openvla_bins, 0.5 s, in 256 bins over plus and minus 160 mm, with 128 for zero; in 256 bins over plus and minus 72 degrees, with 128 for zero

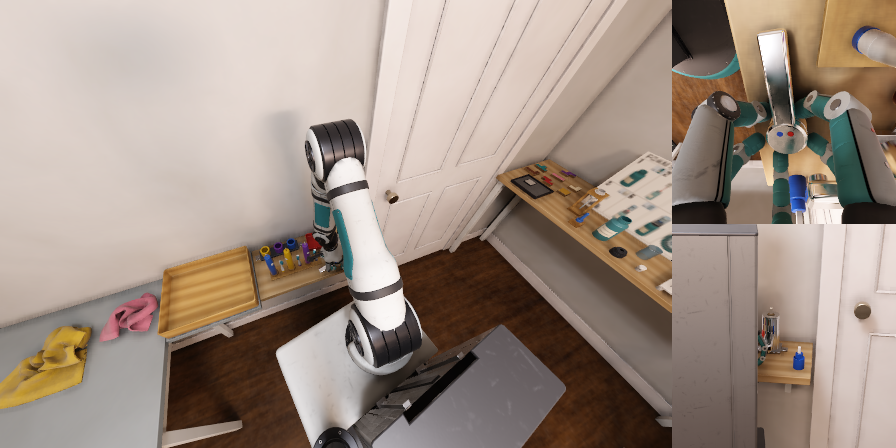R 9 167 996, 20 56 80, 53 -75 39, 47, tips 0 -31 145, 30 -13 146, 19 27 146, -21 22 145, -28 -9 145. Camera 900, 0 -63 -78

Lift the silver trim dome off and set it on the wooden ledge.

128 122 119 128 128 128 111 128 124 128 132 129 128 129 130 128 127 131 128 126 126 128
